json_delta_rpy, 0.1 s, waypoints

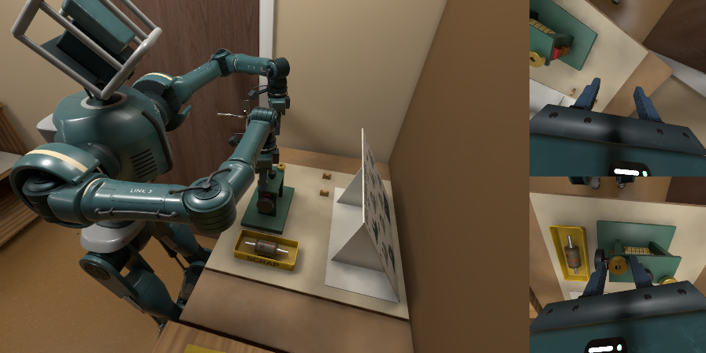R 405 78 173, 0 1 -100, -20 98 1, 41. L 407 335 222, 1 0 -100, -26 97 0, 60. Base. Camera 512 -564 715, -12 77 -63, 99 17 2

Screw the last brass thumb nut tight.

{"right": {"position": {"x": -0.4, "y": 0.6, "z": 0.5}, "rotation": {"roll": -0.1, "pitch": -0.1, "yaw": 18.2}}, "left": {"position": {"x": 0.3, "y": -0.6, "z": -0.5}, "rotation": {"roll": 0.0, "pitch": 0.2, "yaw": -0.9}}, "base": {"forward": -0.7, "left": -0.3, "turn_left": 0.0}}
